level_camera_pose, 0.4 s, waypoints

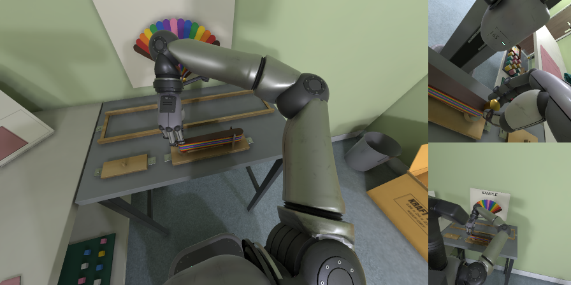R -90 312 257, 0 100 0, -2 0 -100, 11, tips 13 27 104, 20 50 105, 5 50 105, -8 34 52. Base. Camera 389, 0 79 61, 100 0 0
R478578314500600500498500400011t500500500i500500500m500500500r500500500 B500500500

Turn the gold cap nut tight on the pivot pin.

R478578314501600500416501446000t501509497i499495498m500496498r500500498
